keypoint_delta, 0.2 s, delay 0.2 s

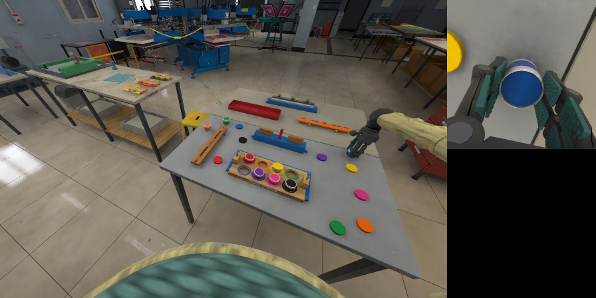R 765 636 653, 0 100 1, 43 0 90, 47. Base. Head 14 43. Camera 680, 0 69 73, 100 0 0

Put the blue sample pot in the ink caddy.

R470480495505500509497500491 B500500500
